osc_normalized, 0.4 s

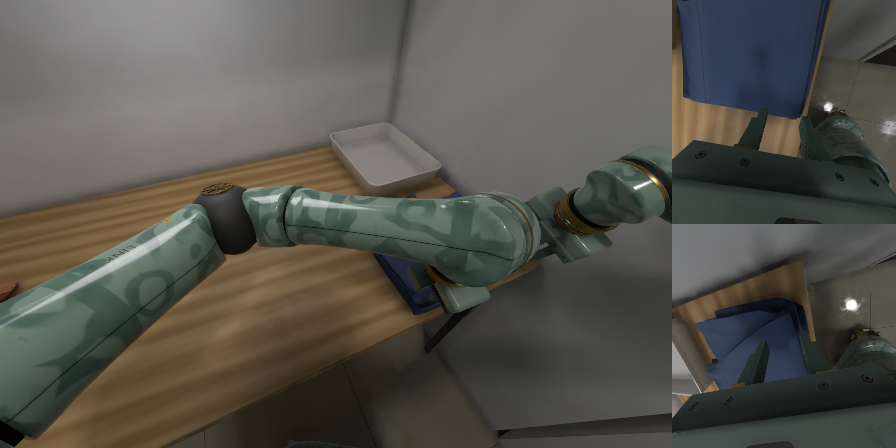R 532 -320 878, 31 2 -95, -84 -47 -28, 44. L 420 -121 890, 33 -9 -94, -85 -46 -26, 44. Base. Head 7 47. Camera 195 9 1259, 67 8 -74, 12 -99 0

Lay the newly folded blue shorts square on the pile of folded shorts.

[0.025, -0.005, -0.120, 0.000, 0.000, 0.000, 0.20, 0.007, -0.116, -0.165, -0.021, -0.022, 0.026, 0.20, 0.000, 0.000, 0.000, 0.000, 0.000]
